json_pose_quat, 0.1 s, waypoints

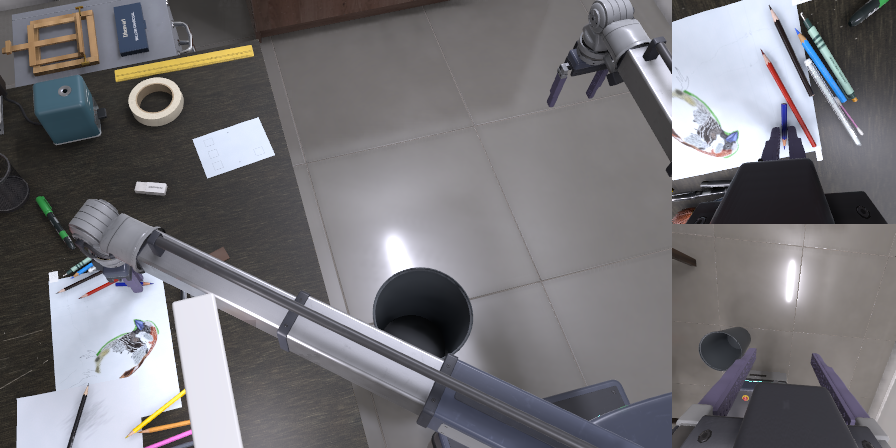R 793 -169 765, 0 0 -100, 0 -100 0, 80. L 598 790 764, 0 0 -100, 99 -15 0, 11. Camera 37 544 1928, 45 -11 -89, -25 -97 -1
{"right": {"position": [0.793, -0.169, 0.765], "rotation": [0.000, 1.000, 0.000, -0.001], "gripper": 0.080}, "left": {"position": [0.598, 0.790, 0.764], "rotation": [0.001, 0.757, 0.653, -0.001], "gripper": 0.011}}

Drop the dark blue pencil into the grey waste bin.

{"right": {"position": [0.794, -0.169, 0.765], "rotation": [0.000, 1.000, 0.000, 0.000]}, "left": {"rotation": [0.000, 0.757, 0.654, 0.000], "gripper": 0.004}}
